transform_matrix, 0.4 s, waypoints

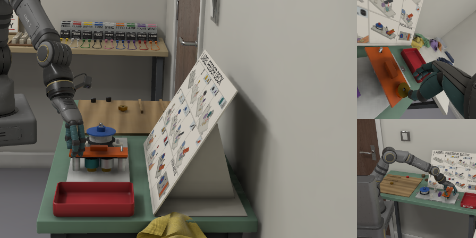R 200 -503 77, 0 0 -100, 9 -100 0, 36, tips 10 20 103, 20 69 105, 5 69 106. Base. Camera -41 -1750 541, 35 89 -29, 94 -35 5
matrix: 0.996 0.087 0.002 0.200 0.087 -0.996 -0.004 -0.503 0.002 0.004 -1.000 0.077; gripper: 0.036; thumb: 0.010 0.020 0.103; index: 0.020 0.069 0.105; middle: 0.005 0.069 0.106
base: 0.000 0.000 0.000

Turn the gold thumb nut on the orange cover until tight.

matrix: 0.996 0.089 0.001 0.217 0.089 -0.996 -0.001 -0.482 0.001 0.001 -1.000 0.078; gripper: 0.050; thumb: 0.012 0.006 0.105; index: 0.020 0.069 0.106
